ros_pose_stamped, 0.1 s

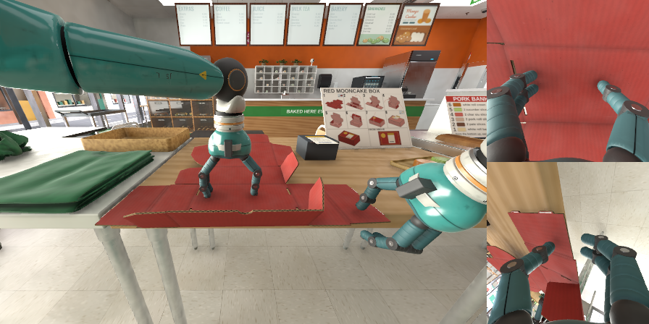R 442 -237 12, 53 17 -83, -85 9 -52, 39, tips 0 -29 145, 12 28 146, -12 27 147. L 536 29 19, 3 1 -100, -1 -100 -1, 93, tips 0 55 145, 12 -54 147, -12 -55 146. Base. Head 0 22. Camera 200 0 226, 93 0 -37, 0 -100 0
right_pose: {position: {x: 0.4423, y: -0.2370, z: 0.0118}, orientation: {x: -0.661, y: 0.692, z: -0.127, w: 0.260}}
right_gripper: {position: 0.0393}
right_thumb: {thumb_x: 0.0000, thumb_y: -0.0288, thumb_z: 0.1454}
right_index: {index_x: 0.0115, index_y: 0.0279, index_z: 0.1463}
right_middle: {middle_x: -0.0115, middle_y: 0.0273, middle_z: 0.1467}
left_pose: {position: {x: 0.5362, y: 0.0293, z: 0.0186}, orientation: {x: -1.000, y: 0.004, z: -0.016, w: 0.004}}
left_gripper: {position: 0.0925}
left_thumb: {thumb_x: 0.0000, thumb_y: 0.0554, thumb_z: 0.1453}
left_index: {index_x: 0.0115, index_y: -0.0539, index_z: 0.1466}
left_middle: {middle_x: -0.0115, middle_y: -0.0546, middle_z: 0.1462}
base: {forward: 0.0000, left: 0.0000, turn_left: 0.000}
head: {pan: 0.000, tilt: 0.385}

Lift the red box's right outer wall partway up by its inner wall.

right_pose: {position: {x: 0.4677, y: -0.2352, z: 0.0075}, orientation: {x: -0.658, y: 0.677, z: -0.189, w: 0.270}}
right_gripper: {position: 0.0392}
right_index: {index_x: 0.0115, index_y: 0.0280, index_z: 0.1463}
right_middle: {middle_x: -0.0115, middle_y: 0.0273, middle_z: 0.1459}
left_pose: {position: {x: 0.5349, y: 0.0304, z: 0.0069}, orientation: {x: -1.000, y: 0.003, z: -0.015, w: -0.004}}
left_gripper: {position: 0.0779}
left_thumb: {thumb_x: 0.0000, thumb_y: 0.0520, thumb_z: 0.1460}
left_index: {index_x: 0.0115, index_y: -0.0539, index_z: 0.1470}
left_middle: {middle_x: -0.0115, middle_y: -0.0435, middle_z: 0.1481}
base: {forward: -0.0001, left: -0.0001, turn_left: 0.000}
head: {pan: 0.000, tilt: 0.388}
